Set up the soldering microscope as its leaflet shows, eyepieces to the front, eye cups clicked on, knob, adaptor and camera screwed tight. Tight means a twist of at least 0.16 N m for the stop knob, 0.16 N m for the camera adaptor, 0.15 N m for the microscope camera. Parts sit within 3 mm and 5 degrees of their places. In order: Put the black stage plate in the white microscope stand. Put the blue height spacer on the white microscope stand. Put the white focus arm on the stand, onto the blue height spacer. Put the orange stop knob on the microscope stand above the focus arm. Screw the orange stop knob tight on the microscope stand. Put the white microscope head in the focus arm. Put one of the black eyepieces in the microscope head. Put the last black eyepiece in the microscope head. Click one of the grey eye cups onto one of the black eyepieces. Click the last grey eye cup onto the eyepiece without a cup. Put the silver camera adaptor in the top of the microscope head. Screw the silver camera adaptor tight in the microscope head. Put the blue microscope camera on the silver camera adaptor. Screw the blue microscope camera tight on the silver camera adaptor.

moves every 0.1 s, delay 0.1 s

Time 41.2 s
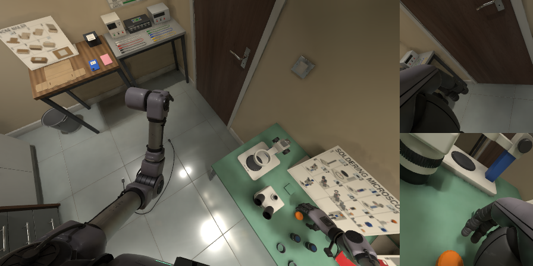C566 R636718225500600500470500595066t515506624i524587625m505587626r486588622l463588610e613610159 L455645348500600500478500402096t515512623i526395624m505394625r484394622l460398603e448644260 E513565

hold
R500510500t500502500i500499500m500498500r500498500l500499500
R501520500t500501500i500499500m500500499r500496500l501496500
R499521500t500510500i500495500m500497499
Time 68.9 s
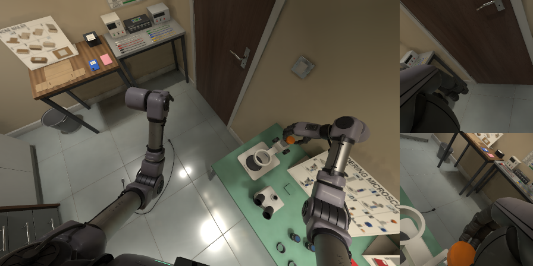C566 R611664315500600500417500556036t515522624i523572625m505572625r487569622l467570609e593627235 L455645348500600500478500402096t515512623i526395624m505394625r484394622l460398603e448644260 E513565

R500501501500523500500i499485497m500490498r500498500l500498500
R500501501500535500500t504526493i499486497
R500501501500543500500t503522494i499488498m500491498
R500501501500547499500t502519495i499490498m500493498
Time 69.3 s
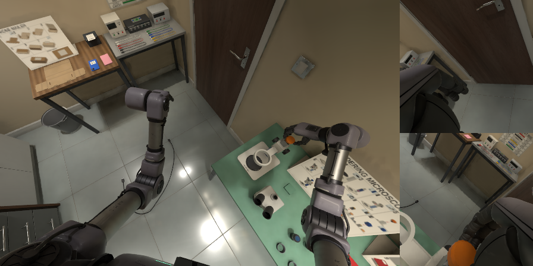C566 R611664315500600499445500584035t515523624i523572625m505572626r487567622l468568609e591635224 L455645348500600500478500402096t515512623i526395624m505394625r484394622l460398603e448644260 E513565

R500501500500548499500t501515497i499492499m500495499
R500501500501549500500t501512498i500494499
R500501501500548500500t501510498i500495499m500496499
R500501501500548499500t501509498i500496499
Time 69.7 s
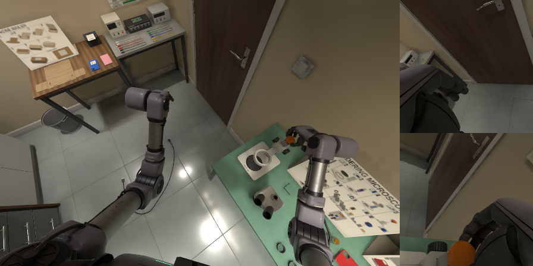C566 R611664315499600500513500599036t515522624i523572625m505572626r487567622l468568609e579644221 L455645348500600500478500402096t515512623i526395624m505394625r484394622l460398603e448644260 E513565

R500501501500549499500t501508498
R500501500499549499500t501510498m500497499
R500501500499549499500t501514497i500494499m500496499
R500501500499548499500t502519496i499492499m500495499
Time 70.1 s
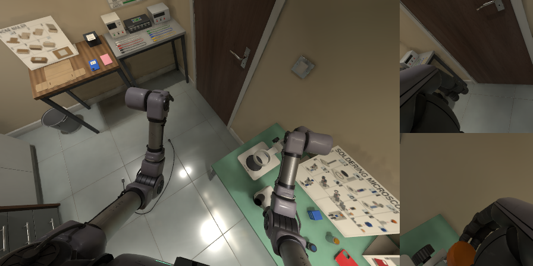C566 R611664315499600501576500565036t515521624i523572625m505572625r487567622l468568609e562646230 L455645348500600500478500402096t515512623i526395624m505394625r484394622l460398603e448644260 E513565

R500501500499548499500t502521495i499491498m500494498
R500501501499549499500i499490498m500493498l500499500
R500501501499548500500t502519495i499491498
R500501500499543500500t503519496m500494498
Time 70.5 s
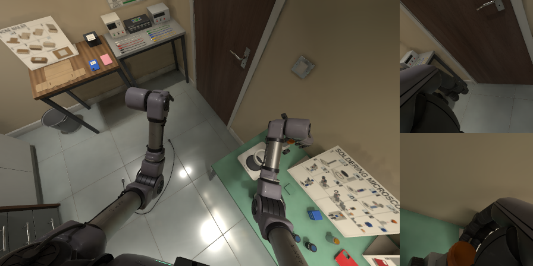C566 R611664315500600501600500499035t514522624i523572625m505572625r487567622l468567609e556638244 L455645348500600500478500402096t515512623i526395624m505394625r484394622l460398603e448644260 E513565

R500500500499535500500
R500500500499520500500t503518496i499492498
hold
R500500500499501500500t503516497i499493499m500494499
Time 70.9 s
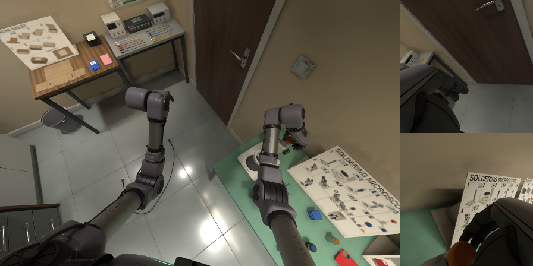C566 R611664315500600501591500459035t514522624i523572625m505572625r487567622l468567609e557632251 L455645348500600500478500402096t515512623i526395624m505394625r484394622l460398603e448644260 E513565

hold
Rt502512498i500494499m500495499
R500500500500499500500t501504499i500498499m500498499
R501500500500498500500t500499500i500500499m500500499
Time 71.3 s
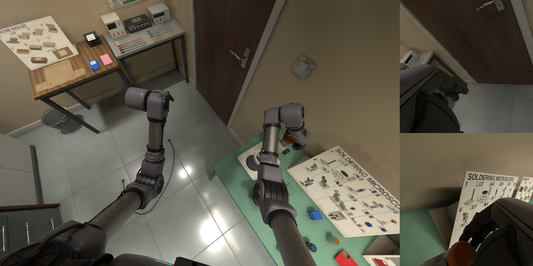C566 R611664315500600500591500459036t515522624i523572625m505572626r487567622l468567609e557632251 L455645348500600500478500402096t515512623i526395624m505394625r484394622l460398603e448644260 E513565

R501500500500496500500m500501500r500501500l500501500
R500500500500491500500t500499500i500501500m500501500r500502500l500502500
R500500500500476500500m500501500
R500500499500460500500t500498500i500503501m500503500r500504500l499504500
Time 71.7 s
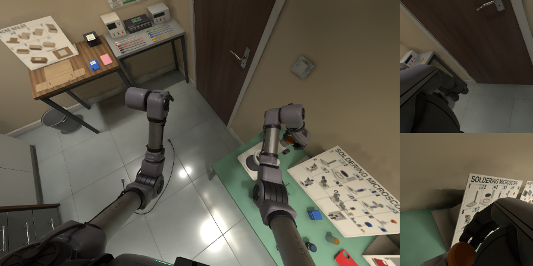C566 R611664315500600500595500470039t515519624i523573625m505574625r487568622l468568609e556636247 L455645348500600500478500402096t515512623i526395624m505394625r484394622l460398603e448644260 E513565

R500501498500453500500t500497500i500503501m500504500r500504500l499504500
R500500499500451500500i500502500m500503500
R500499500501452500500t500498500r500503500l499503500
R500500500501452500500r499506500l499506500
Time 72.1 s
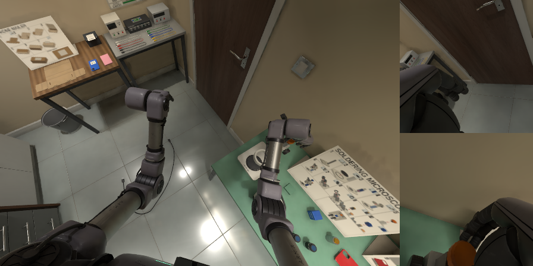C566 R611664315500600499592500538045t515517624i523576625m505577625r487572622l467572609e559645233 L455645348500600500478500402096t515512623i526395624m505394625r484394622l460398603e448644260 E513565

R500500500500452500500i500501500
R501500500500452501500
R501499500501451501500
R500499500501451501500
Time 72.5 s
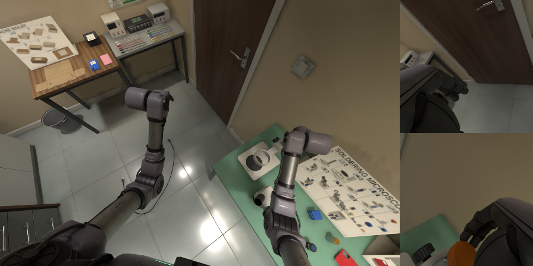C566 R611664315501600499544500590046t515516624i523577625m505577625r486578622l466578610e574645222 L455645348500600500478500402096t515512623i526395624m505394625r484394622l460398603e448644260 E513565

R500500500500451501500
R501499500500452501500
R501499500500451502500
R501499500500452502500
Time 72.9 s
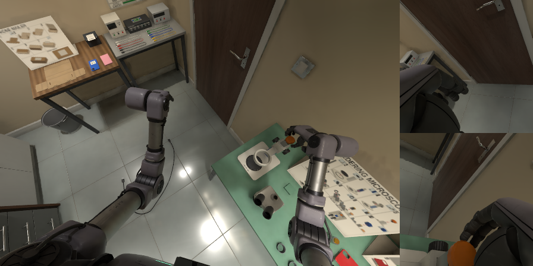C566 R611664315502600499472501596046t515516624i523577625m505577625r486578622l465578610e590637223 L455645348500600500478500402096t515512623i526395624m505394625r484394622l460398603e448644260 E513565

R500499501500453501500
R500499501500455501500
R499499500500471502500
R500499500500490501500
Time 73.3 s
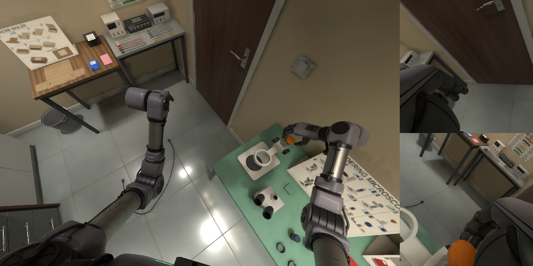C566 R611664315501600500419500558046t515516624i523577625m505577625r486578622l465578610e593628235 L455645348500600500478500402096t515512623i526395624m505394625r484394622l460398603e448644260 E513565

R500500499
hold
Rt500503500i500499500m500498500r500498500l500499500
Rt500506500i500496500m500495500r501494500l501496500
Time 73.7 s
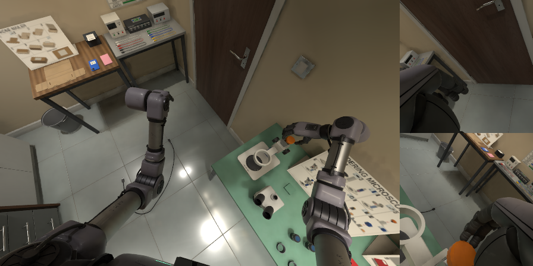C566 R611664315500600500417500555046t515516624i523577625m505577625r486578622l465578610e593627236 L455645348500600500478500402096t515512623i526395624m505394625r484394622l460398603e448644260 E513565

Rt500509500i499492500m500491500r501491500l502492500
Rt500505500i499491500m500495500r500494500l502491500
Rt501500500i500501500m500499500r500495500l501496500
Rt501513497i500495499m500497499l500498500
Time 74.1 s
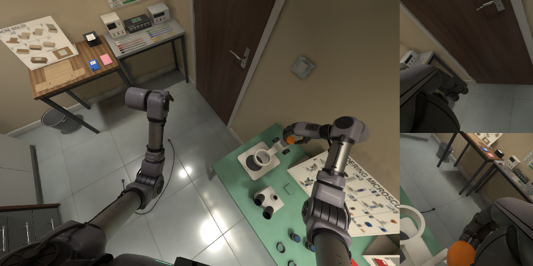C566 R611664315500600500417500556037t514520625i523572626m505572626r487570622l467569610e593627236 L455645348500600500478500402096t515512623i526395624m505394625r484394622l460398603e448644260 E513565

Rt503527492i499489497m500494497
Rt503536487i499482495m500491496
R499500500500502500500t503534488m500490496
R499500500500511500500i498481495m500488497r500499500l500498500
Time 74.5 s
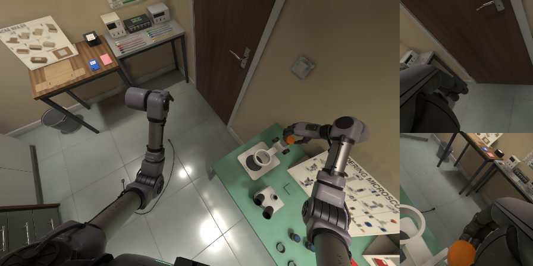C566 R611664315500600500417500556034t514523624i523573625m505572625r487567622l467569610e593628235 L455645348500600500478500402096t515512623i526395624m505394625r484394622l460398603e448644260 E513565

R499501500500522500500
R499501500500536500500t506533488
R499501501500546500500
R499501501500550500500
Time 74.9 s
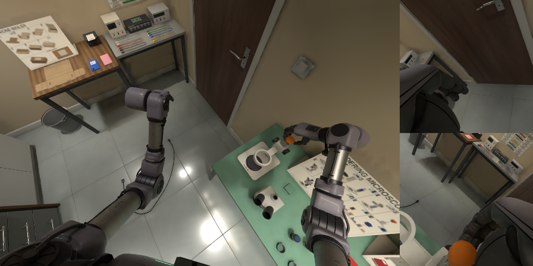C566 R611664314500600499446501584034t513524624i523573625m505572625r487567622l468567610e591635224 L455645348500600500478500402096t515512623i526395624m505394625r484394622l460398603e448644260 E513565

R499501501500551500500
R499501501501552499500
R499501501501550499500
R500501501500551500500
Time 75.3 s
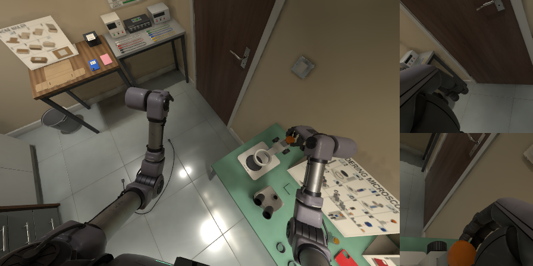C566 R611664315500600500519500598034t514523624i523572625m505572625r487566622l468567610e577645221 L455645348500600500478500402096t515512623i526395624m505394625r484394622l460398603e448644260 E513565

R500501501499551500500
R500501501499551499500
R500501501499552499500
R500501501499551499500
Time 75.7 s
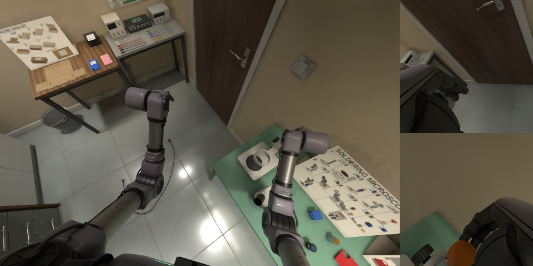C566 R610664315499600501581500558034t514523624i523572625m505572625r487566622l468567610e560645232 L455645348500600500478500402096t515512623i526395624m505394625r484394622l460398603e448644260 E513565

R500501501499549499500
R500501501499543499500
R501501501499536499500
R501501500499529500500
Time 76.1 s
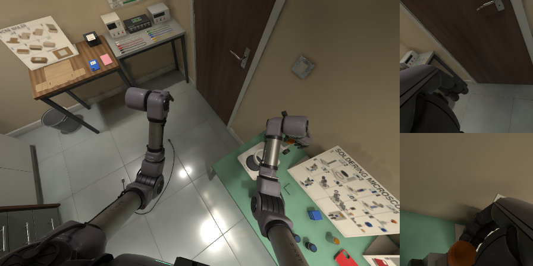C566 R610664315500600501600500494034t513523624i523572625m505572625r487566622l468567610e556638245 L455645348500600500478500402096t515512623i526395624m505394625r484394622l460398603e448644260 E513565

R501501500499524500500
R501501500499518500500
R501501500500513500500t509534488m500488496
hold
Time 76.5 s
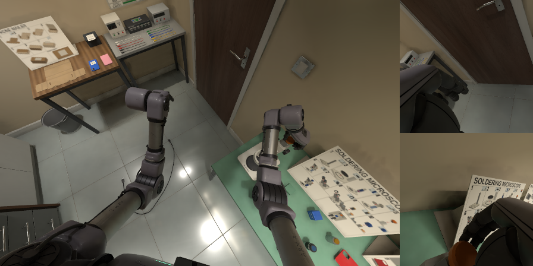C566 R610664315500600500593500463034t511524624i523572625m505573626r487566622l468567610e557633251 L455645348500600500478500402096t515512623i526395624m505394625r484394622l460398603e448644260 E513565

hold
R501501499499501500500t511533488
hold
hold
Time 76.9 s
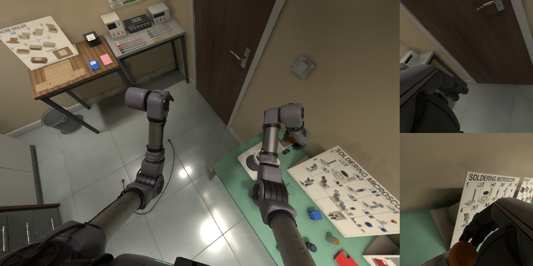C566 R610664315500600500592500460034t512523624i523572625m505572625r487566622l468567610e557632251 L455645348500600500478500402096t515512623i526395624m505394625r484394622l460398603e448644260 E513565

R500501499500497500500t508526492i499486496m500491497
R500500499500493500500t503509498i500495499m500497499
Rt499500500i500501500m500501500
R501500499500498500500t498500500r500501500l500501500
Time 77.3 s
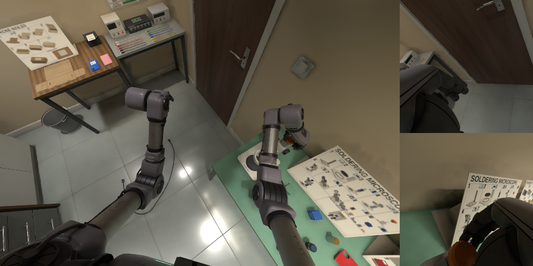C566 R610664315500600500594500466036t513522624i523573625m505573625r487566622l468567610e556634250 L455645348500600500478500402096t515512623i526395624m505394625r484394622l460398603e448644260 E513565

Rt498500500m500501500r500502500l500502500
Rt499500500i500501500m500501500
Rt499498499i500503500m500503500r500504500l499504500
Rt501493499i501507500m500506500r499508500l498508500
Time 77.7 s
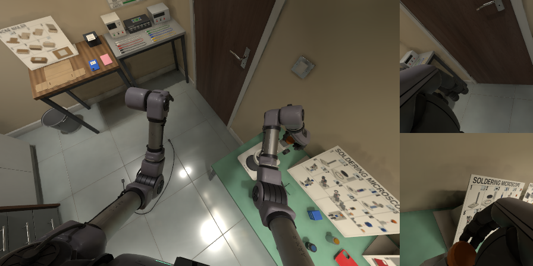C566 R611664315500600500594500466040t512520624i523575625m505575625r487569622l467569610e556634249 L455645348500600500478500402096t515512623i526395624m505394625r484394622l460398603e448644260 E513565

Rt502489500i501509500m500509500r499511500l498511500
R500498500t503489500i501511500m500510500r499512500l498511500
R500488499499500500500t502491501i501511500m500511500r499513500l498510500
R500479497497498499500t501491500i501511500m500511500r499513500l498511499
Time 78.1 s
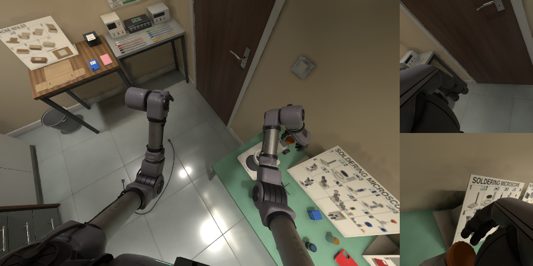C566 R610662314500600500594499466064t514508624i524587625m505586626r486583622l464583610e557634250 L455645348500600500478500402096t515512623i526395624m505394625r484394622l460398603e448644260 E513565

R501482491491495497500t501490500i501511500m500511500r499512500l498511497
R501490483485492494500t500490500i501509500m500511500r499511500l498510496
R501495475479489493500t500489500i501507500m500511500r499511499l498508497
R500495470475488492500t500490499i500505500m500509500r499509499l498509496
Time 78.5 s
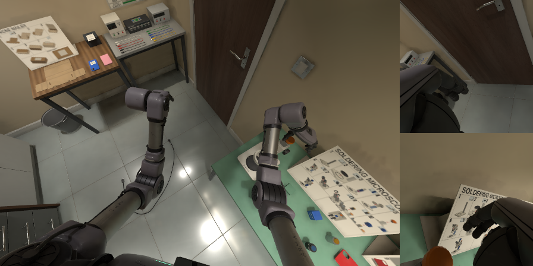C566 R611656307509597480597486479091t515495624i525600625m505601626r485599622l462594607e555635249 L455645348500600500478500402096t515512623i526395624m505394625r484394622l460398603e448644260 E513565

R498495469473488492500i500505499r499507500
R496495468472488492500r500505500l499504498
R494495468471489492500r500502500
R493494467471490493500t500499500i500503499
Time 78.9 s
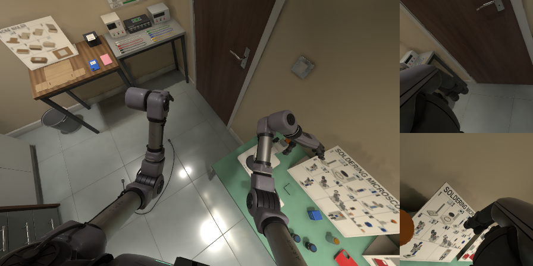C566 R611653292527580446596471505096t515489623i526602626m505606626r484606622l460601604e551641242 L455645348500600500478500402096t515512623i526395624m505394625r484394622l460398603e448644260 E513565

R492494466470490494500
R490495465470491494500
R488496464471491494500
R487496463470491494500
